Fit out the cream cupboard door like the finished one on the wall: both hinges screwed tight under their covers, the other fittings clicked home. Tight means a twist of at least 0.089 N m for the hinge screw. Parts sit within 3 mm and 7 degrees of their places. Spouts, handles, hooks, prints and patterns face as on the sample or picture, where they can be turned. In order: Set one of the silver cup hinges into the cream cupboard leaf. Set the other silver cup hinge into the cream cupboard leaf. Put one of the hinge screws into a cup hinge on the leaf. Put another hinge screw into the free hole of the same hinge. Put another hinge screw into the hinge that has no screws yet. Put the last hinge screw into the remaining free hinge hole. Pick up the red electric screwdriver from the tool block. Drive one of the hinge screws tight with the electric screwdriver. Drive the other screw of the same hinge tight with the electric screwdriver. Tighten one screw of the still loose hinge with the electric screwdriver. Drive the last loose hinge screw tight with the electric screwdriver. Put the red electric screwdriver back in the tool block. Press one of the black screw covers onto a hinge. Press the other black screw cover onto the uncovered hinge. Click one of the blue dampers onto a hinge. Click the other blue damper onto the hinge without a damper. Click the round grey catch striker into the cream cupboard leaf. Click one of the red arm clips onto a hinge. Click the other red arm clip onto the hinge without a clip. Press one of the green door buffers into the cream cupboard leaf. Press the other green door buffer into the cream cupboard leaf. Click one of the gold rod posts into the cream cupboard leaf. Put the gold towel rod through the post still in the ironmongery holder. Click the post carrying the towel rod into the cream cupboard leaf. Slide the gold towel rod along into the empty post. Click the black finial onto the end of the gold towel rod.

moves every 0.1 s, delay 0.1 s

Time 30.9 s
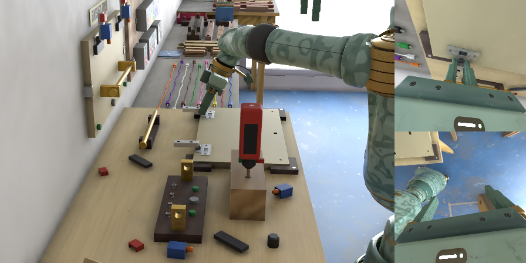C522 R584580676500600500490500600110e651553687 L505640632460592502494500400015e539573561

hold
L500501500500500500513
L500500500
L500498500
L500494499
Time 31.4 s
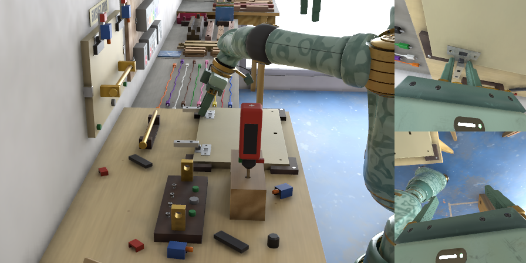C522 R584580676500600500490500600110e651553687 L505641632460592502494500400028e539573562

R501499499 L501489499
L501484499
L500479495501499499500
L498475489502496499500
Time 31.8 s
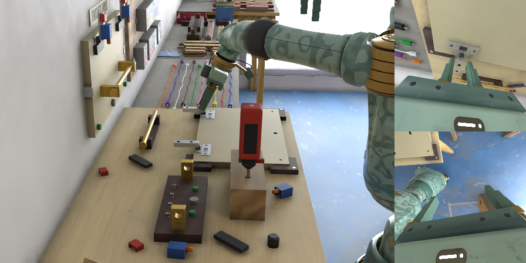C522 R584580676500600500490500600110e651553687 L505636632460592502494500400028e538570561

L496475475503491497500e477481474
L495477461505486495500e469481460
L492479450507481494500e467482449
L491481442507478493497
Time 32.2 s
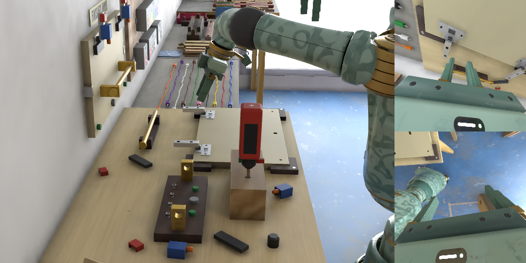C522 R584580676500600500490500600110e651553687 L503625619464593502510506401028e529562549

L491486438507477492500
L491491437506476492500
L491496436505475492500
L491499436505475492500
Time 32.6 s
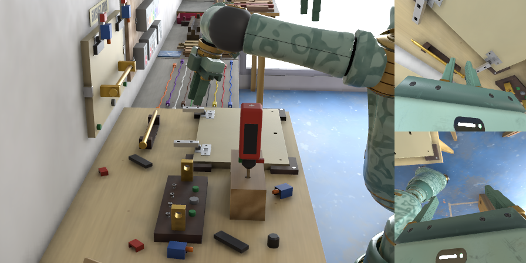C522 R584580676500600500490500600110e651553687 L499619593474596502545514412025e517557523

L491500435505475492500
L491501435504475492500
L491502435503474493500
L491503436502474493497
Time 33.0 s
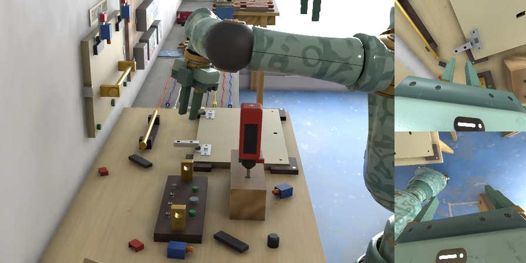C522 R584580675500600500490500600110e651553687 L495619568483599502572514432025e515558496

L491506436502475492500
L491510437501475492500
L491515439500475493500
L492517444500477494500
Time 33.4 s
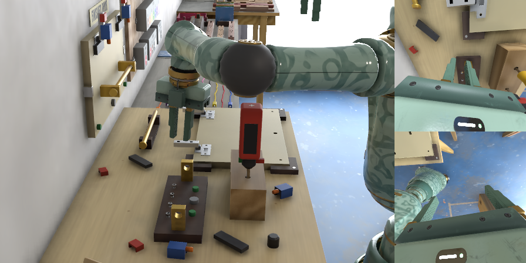C522 R584580675500600500490500600110e651553687 L491622538495600501595505468022e521562473

L494516456500482496500
L496514469500488497500
L498509483499494498500
L499505493
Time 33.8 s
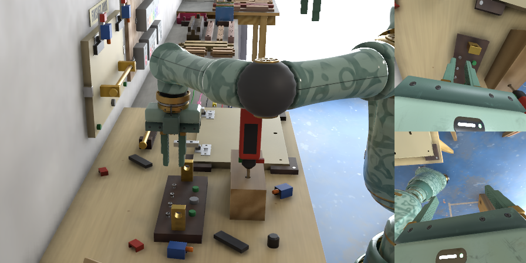C522 R584580675500600500490500600110e651553687 L488629521501600501600499492022e527566460

L500502499500499500500
L500500500
hold
hold
hold
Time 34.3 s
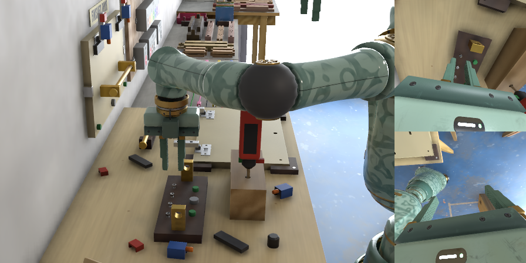C522 R584580675500600500490500600110e651553687 L488630520501600500600499493022e528567459

hold
hold
L501500501
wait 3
L501502500
L501506500
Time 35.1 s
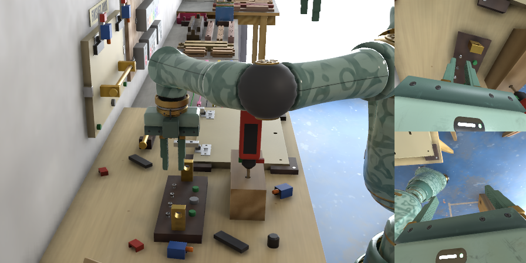C522 R584580675500600500490500600110e651553687 L488630520501600500600499493022e528567460

L501513499
L501519499
L501520499
L501517500
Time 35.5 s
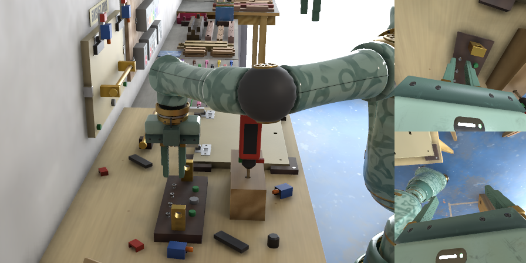C522 R584580675500600500490500600110e651553687 L488636520501600500600499493022e527569460

L500511500
L500506500
hold
hold
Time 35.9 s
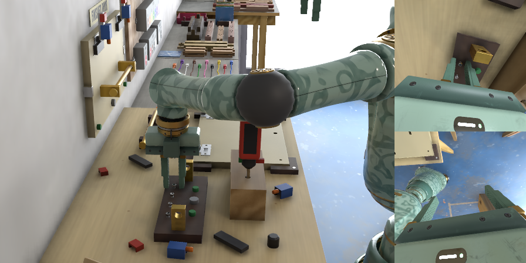C522 R584580675500600500490500600110e651553687 L488641520501600500600499493022e527571460

L500499499499500500478
hold
hold
L501500500
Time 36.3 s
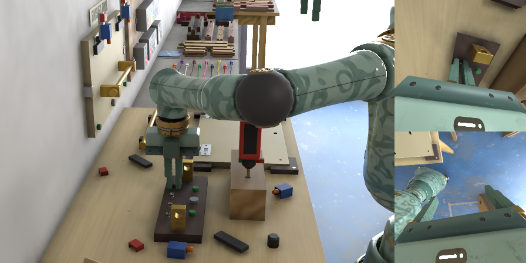C522 R584580675500600500490500600110e651553687 L488641520501600500600499493008e527571461

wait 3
L500498500
L500496500
L500490500
L501484500
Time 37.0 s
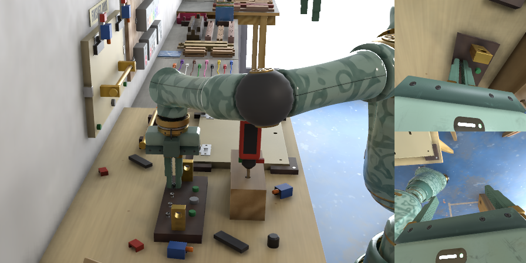C522 R584580675500600500490500600110e651553687 L488641520501600500600499493008e527571461

L501476500
L501471502
L504469509
L508470519
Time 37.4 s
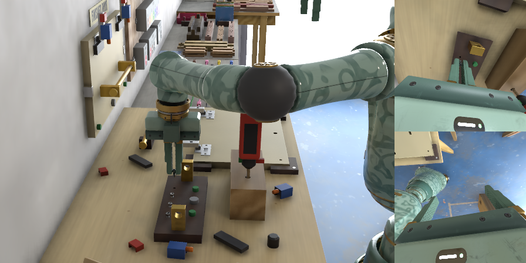C522 R584580675500600500490500600110e651553687 L488631520501600500600499493008e528568460

L514479533
L520489546
L523497553
L523503555
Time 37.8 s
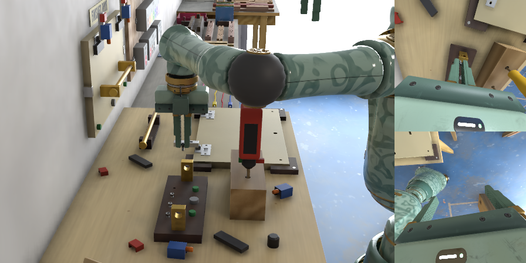C522 R584580675500600500490500600110e651553687 L494622534501600499600499493008e523564468

L522513552
L520521546
L515524535
L510523523
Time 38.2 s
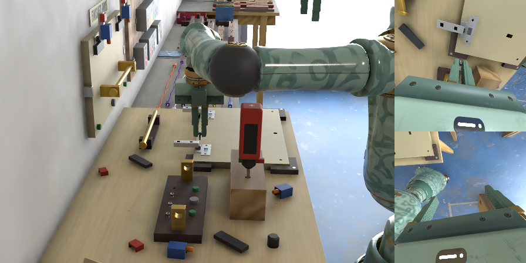C522 R584580676500600500490500600110e651553687 L503626554501600498600498493008e516567486

L505515511
L502507504
hold
L500501500
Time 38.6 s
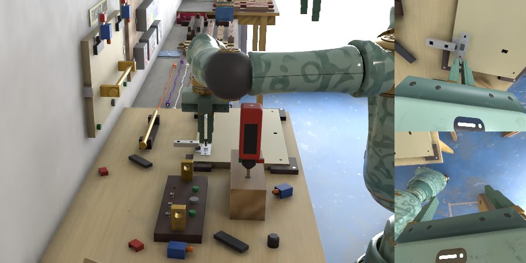C522 R584580675500600500490500600110e651553687 L506634563501600499600499493008e515571492

hold
hold
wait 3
L500501499
L500504499
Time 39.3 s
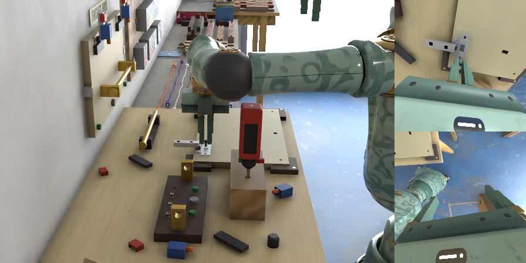C522 R584580676500600500490500600110e651553687 L506634563501600499600499493008e515571492

L500509500
L500512500
L500512500501500501500
L500509500
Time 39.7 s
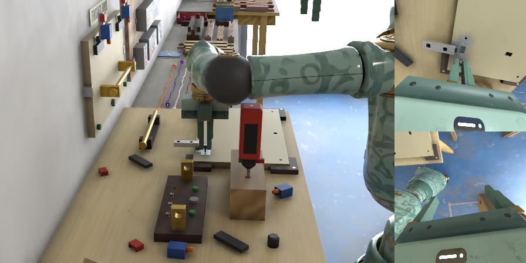C522 R584580676500600500490500600110e651553687 L506638563502600499600498493008e515573492

L501505499
L501503499
hold
hold
L500500500500500500513
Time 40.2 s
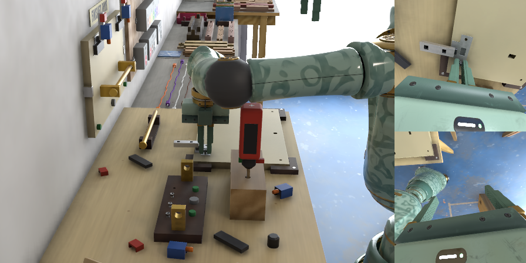C522 R584580676500600500490500600110e651553687 L506641563501600500600499493008e515574492

hold
L501498500
L501496500
L500492500
